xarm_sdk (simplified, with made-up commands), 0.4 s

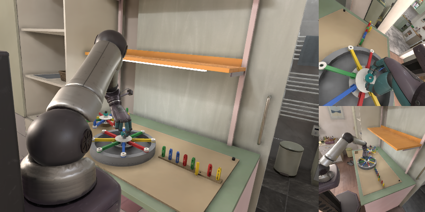R 548 221 94, 6 5 -100, -33 -94 -7, 27, tips 16 25 124, 25 65 126, 6 68 125, -9 41 58, -22 41 53. Base. Camera -179 -339 483, 86 45 -26, 48 -87 8
arm.set_servo_cartesian([547.5, 221.2, 94.0, -176.1, -2.2, -19.2])
arm.set_gripper_position(237)
arm.move_thumb(15.8, 24.8, 124.2)
arm.move_index(24.9, 65.3, 125.5)
arm.move_middle(6.1, 67.8, 124.6)
arm.move_ring(-9.3, 40.9, 58.2)
arm.move_little(-21.7, 40.5, 52.9)
base.move(0.0, 0.0, 0.0)

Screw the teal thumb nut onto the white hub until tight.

arm.set_servo_cartesian([547.7, 220.9, 93.7, -178.8, -4.5, 28.4])
arm.set_gripper_position(369)
arm.move_thumb(14.8, 17.9, 124.2)
arm.move_index(23.3, 75.1, 125.0)
arm.move_middle(6.1, 74.6, 125.6)
arm.move_ring(-10.3, 39.8, 64.5)
arm.move_little(-20.8, 38.5, 56.7)
base.move(0.1, 0.0, 0.0)
